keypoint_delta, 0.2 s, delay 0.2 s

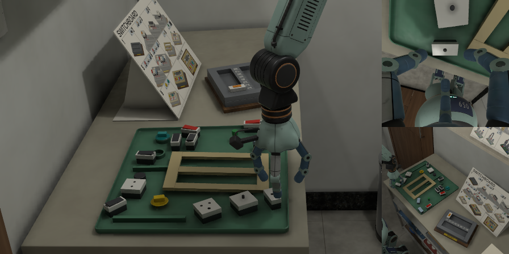R 121 713 1142, 1 100 0, 24 -1 97, 66, tips 0 -41 147, 36 21 147, -35 20 147. Base. Camera 770, -4 45 89, 100 9 0

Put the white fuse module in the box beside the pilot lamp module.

R499522500502499511496500488t500509500i492495500m507496500 B500500500
